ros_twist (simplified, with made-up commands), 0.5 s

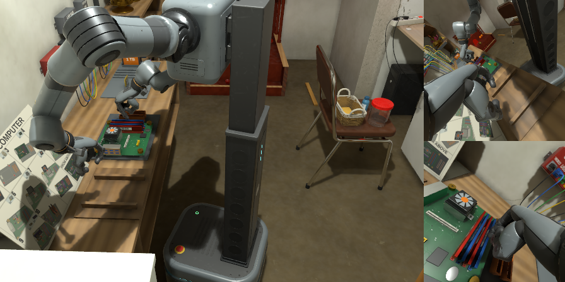R 400 -24 76, 1 0 -100, 96 28 0, 0, tips 24 44 81, 24 47 123, 6 44 75, -13 40 67. L 287 381 157, 0 0 -100, 1 100 0, 16, tips 17 -24 108, 26 -69 109, 6 -44 75, -13 -40 66. Base. Camera -325 1048 872, 25 -76 -60, -95 -31 0

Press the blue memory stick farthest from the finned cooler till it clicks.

right_twist: {linear: {x: 0.001, y: 0.000, z: -0.044}, angular: {x: 0.00, y: 0.00, z: 0.00}}
right_gripper: {position: 0.000}
right_thumb: {thumb_x: 0.000, thumb_y: 0.000, thumb_z: 0.000}
right_index: {index_x: -0.001, index_y: 0.001, index_z: 0.001}
right_middle: {middle_x: 0.000, middle_y: 0.000, middle_z: 0.000}
right_ring: {ring_x: 0.000, ring_y: 0.000, ring_z: 0.000}
left_twist: {linear: {x: 0.000, y: 0.000, z: 0.000}, angular: {x: 0.00, y: 0.00, z: 0.00}}
left_gripper: {position: 0.016}
left_thumb: {thumb_x: 0.000, thumb_y: 0.000, thumb_z: 0.000}
left_index: {index_x: 0.000, index_y: 0.000, index_z: 0.000}
left_middle: {middle_x: 0.000, middle_y: 0.000, middle_z: 0.000}
left_ring: {ring_x: 0.000, ring_y: 0.000, ring_z: 0.000}
cmd_vel: {linear: {x: 0.000, y: 0.000}, angular: {z: 0.000}}
